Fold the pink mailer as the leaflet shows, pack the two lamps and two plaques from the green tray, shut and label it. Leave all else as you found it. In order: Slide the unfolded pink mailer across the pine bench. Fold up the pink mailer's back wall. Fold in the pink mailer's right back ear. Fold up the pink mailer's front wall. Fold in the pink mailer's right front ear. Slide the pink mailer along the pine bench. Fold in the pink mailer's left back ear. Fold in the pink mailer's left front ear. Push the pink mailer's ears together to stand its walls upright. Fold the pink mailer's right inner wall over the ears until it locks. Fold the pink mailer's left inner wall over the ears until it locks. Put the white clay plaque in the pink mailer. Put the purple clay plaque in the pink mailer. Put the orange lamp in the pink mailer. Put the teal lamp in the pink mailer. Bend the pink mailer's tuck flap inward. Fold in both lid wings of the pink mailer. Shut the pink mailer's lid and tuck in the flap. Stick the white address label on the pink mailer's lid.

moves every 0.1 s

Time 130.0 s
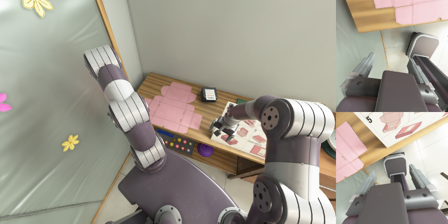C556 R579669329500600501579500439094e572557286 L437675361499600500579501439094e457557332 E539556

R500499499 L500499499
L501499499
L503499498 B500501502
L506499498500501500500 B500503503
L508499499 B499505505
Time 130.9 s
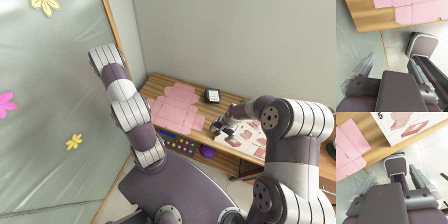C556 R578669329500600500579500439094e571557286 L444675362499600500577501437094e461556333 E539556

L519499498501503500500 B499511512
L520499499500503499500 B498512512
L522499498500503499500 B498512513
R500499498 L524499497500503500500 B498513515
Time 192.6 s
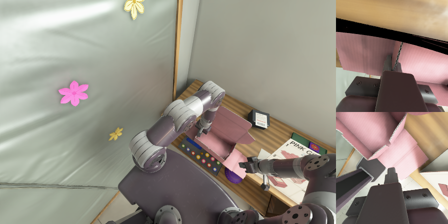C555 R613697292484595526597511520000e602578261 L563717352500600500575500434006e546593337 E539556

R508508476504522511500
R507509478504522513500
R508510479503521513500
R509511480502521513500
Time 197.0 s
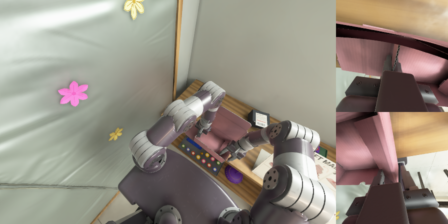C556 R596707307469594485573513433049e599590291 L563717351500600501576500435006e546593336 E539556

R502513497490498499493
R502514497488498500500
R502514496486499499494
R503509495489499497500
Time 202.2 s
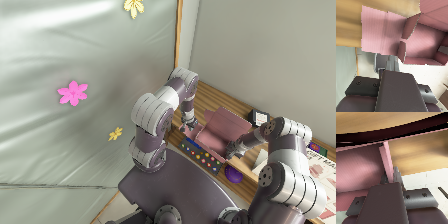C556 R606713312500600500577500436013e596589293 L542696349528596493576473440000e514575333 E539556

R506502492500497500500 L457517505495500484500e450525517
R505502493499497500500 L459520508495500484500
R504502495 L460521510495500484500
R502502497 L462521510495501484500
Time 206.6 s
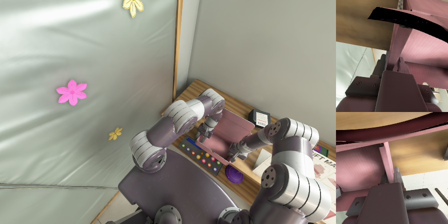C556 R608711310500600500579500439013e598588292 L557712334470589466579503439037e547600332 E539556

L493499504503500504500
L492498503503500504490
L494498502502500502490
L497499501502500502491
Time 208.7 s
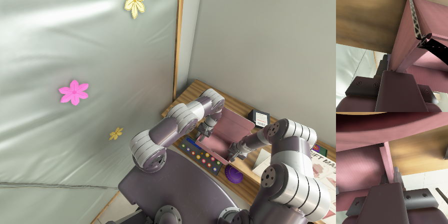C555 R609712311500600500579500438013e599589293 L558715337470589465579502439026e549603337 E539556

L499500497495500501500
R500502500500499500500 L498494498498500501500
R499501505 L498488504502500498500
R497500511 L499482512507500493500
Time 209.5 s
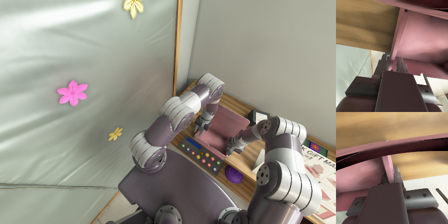C556 R606712319500600500579500439013e594591296 L556703347486597482580500440032e541582337 E539556

R494500526 L495468528513500490500
R493500527 L493471524511500492500
R493500526 L492482524506500495500
R494500527 L494494526
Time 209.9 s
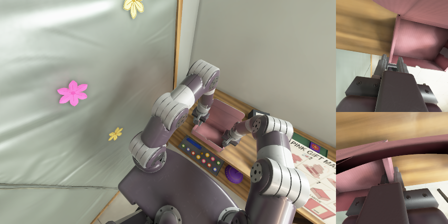C556 R603712330500600499579500439013e590595299 L554691359500600500579500439032e532570337 E539556

R495500528 L494499527
R495501526 L494500525
R495501520 L495500520
R496502513501500499527 L497502514
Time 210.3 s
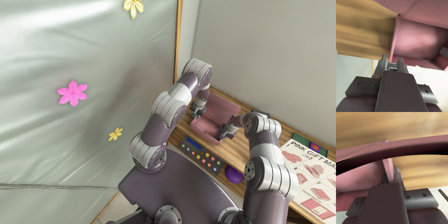C556 R600712342500600499579500439013e587600302 L551690371500600500579499439032e529573342 E539556

R498502507 L499501507
hold
L499499499501500500500
R500496498 L497498499501501500506
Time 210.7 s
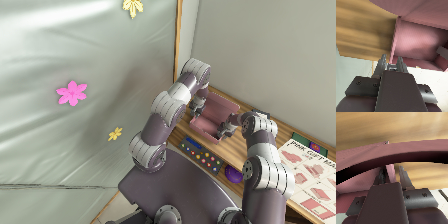C556 R600713344500600500579500439040e586602302 L550691373500600500579500439032e528574342 E539556

R499479498 L486491502501508500500
R499461498500501500500 L474484506502515501507
R497453491499505499500 L470480508503520501500
R498454482498510497505 L472481507503523501507
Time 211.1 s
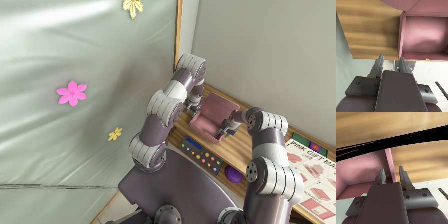C556 R599700343501600500577499436040e585589300 L541685375500600503566502425043e522568342 E539556

R506462471497516495500 L474481507504524501500
R515472462497520495506 L475481507504524501507
R522481457498521495500 L475482507503524501500
R525487456499521495506 L476482507503524501506
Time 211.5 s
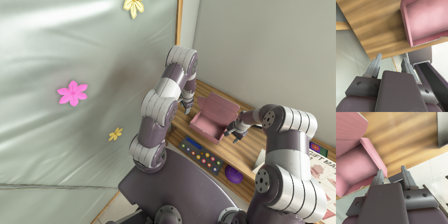C556 R605687329507600496557493418051e586573293 L530678379501600508535507406057e514560341 E539556

R526491455499522495500 L476481506503524501500
R526492455498522495507 L475481506503523501507
R527493455498522494500 L475482506504523501500
R527493455499522494506 L477483506504522501500
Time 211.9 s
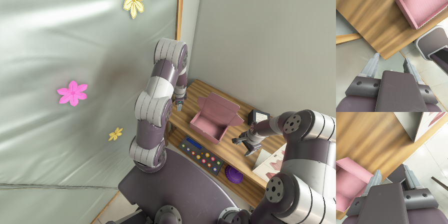C556 R617684310513599492528489405064e592567284 L519670382503599512500512401070e505554339 E539556

R527493454499522494500 L486489504502514501500
R525494458499520495500 L495496500
R516496473499512497500
L500500499500500500500
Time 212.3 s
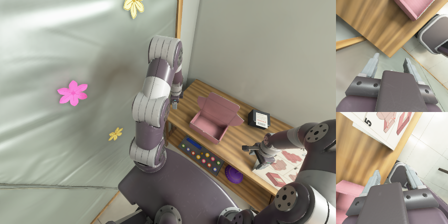C556 R626682295516598488502488401070e598564276 L515667383504599513487514402070e502552338 E539556

R501499498499501499500
L499499500
hold
hold
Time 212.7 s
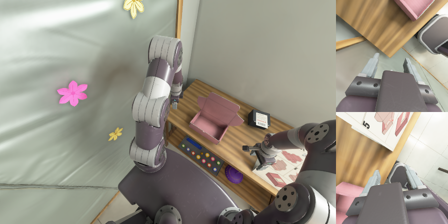C556 R627681294517598487500487401070e598564276 L515667383504599513487514402070e502552338 E539556

hold
R500499498
R500499497
hold
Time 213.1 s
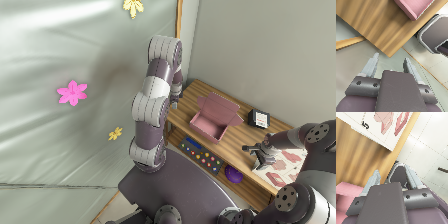C556 R627681294517598487500487401070e597564276 L515667383504599513487514402070e502552338 E539556

hold
hold
E493500
E471500
E440500
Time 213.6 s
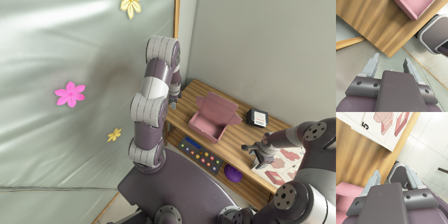C556 R625681298517598488503487401070e596564279 L510667383504599513491514401070e499552338 E537556

E406500
E380499
E364499
E362499
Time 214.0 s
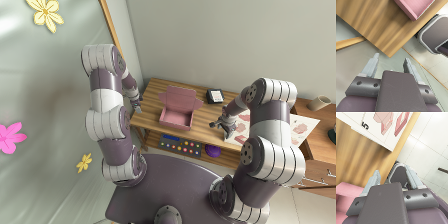C555 R584681344521598497547487413070e567564314 L443667369497599514536514408070e454552323 E511556

E373499
E398500
E432500
hold
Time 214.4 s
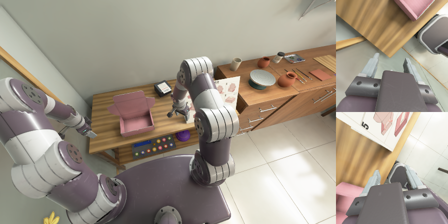C555 R529681367520598506580487442070e526564333 L391667329492599511572514432070e420552292 E485556

hold
hold
hold
hold
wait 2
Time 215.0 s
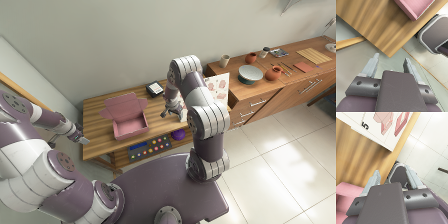C555 R518681368520598508585487449070e518564334 L384667319491599511578514438070e416552284 E480556

B500499502
B499496508
B497491517
B496487526
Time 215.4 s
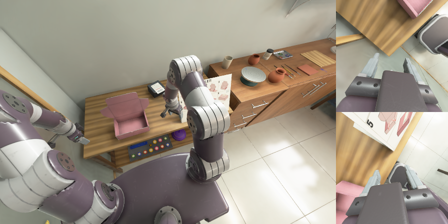C555 R518681368520598508585487449070e519564334 L384667319491599510578514438070e416552285 E480556

B495483534
B494479542
B493475549
B492472555
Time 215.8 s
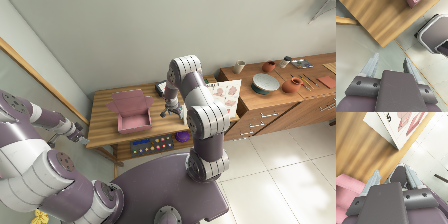C555 R518681368520598508585487449070e519564334 L384667319491599511578514438070e416552284 E480556

B491469561
B491466567
B491463572
B490462576
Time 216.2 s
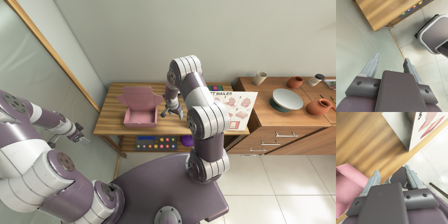C555 R518681369520598508585487449070e519564334 L384667319491599511578514438070e416552285 E480556

B490460579
B490459580
B490458581
B490459582
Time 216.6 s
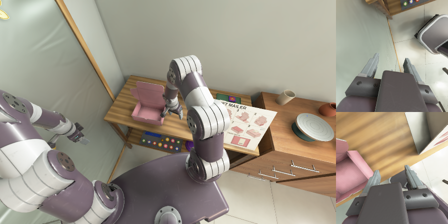C555 R518681369520598508585487449070e519564334 L384667319491599511578514438070e415552287 E480556

B490459581
B490460579
B490461577
B490462574
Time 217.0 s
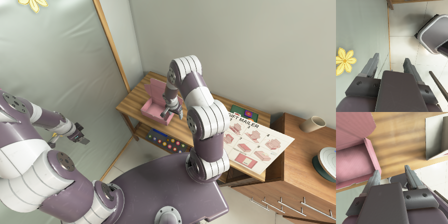C555 R518681369520598508585487449070e518564334 L384667319491599511578514438070e415552287 E480556

B491464570
B492467565
B492471559
B492474552
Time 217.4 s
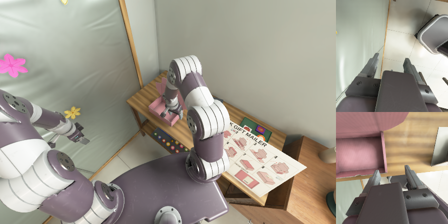C555 R518682369520598508585487449070e518564334 L384667319491599511578514438070e415552284 E480556

B493477545
R500499499 B495481538
B496485529
B497489521
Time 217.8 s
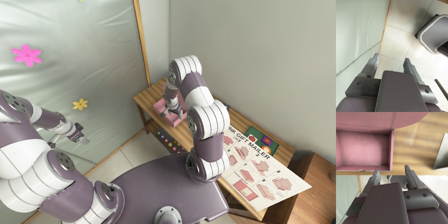C555 R518682369520598508585487449070e518564334 L384667319491599511578514438070e415552285 E480556

B498494513
hold
hold
hold
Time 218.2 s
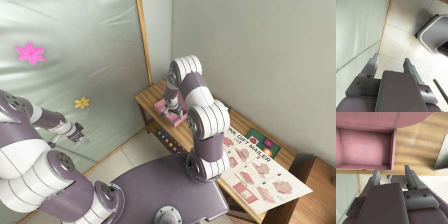C555 R518681369520598508585487449070e518564334 L384667319491599511578514438070e416552284 E480556

hold
hold
R519503486502502499500
R536507472503503499500
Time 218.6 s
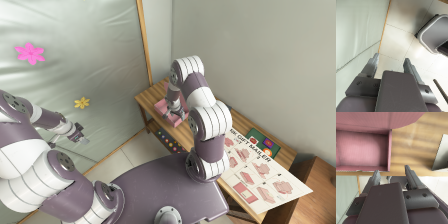C555 R523683365521597509584487447070e520564333 L384667319491599510578514438070e416552284 E480556

R543508469503504499500
R545506472502505498500
R548504478502505497500
R550503485501505497500
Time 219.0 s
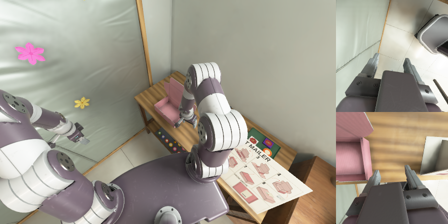C555 R543686355523597511580487441070e531564327 L384667319491599511578514438070e416552284 E480556

R551499495498506496500
R552496504496507496500
R552495508495507497500
R552494510494506498500
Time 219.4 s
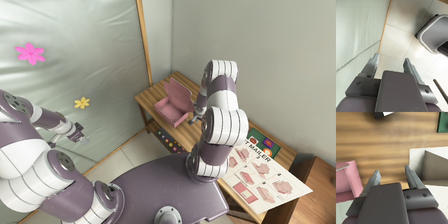C555 R565684357527596502573481435070e545564330 L384667319491599510578514438070e416552284 E480556

R551493511493506498500
R551494512492506499500
R550494513491506501500
R550495512491506501500
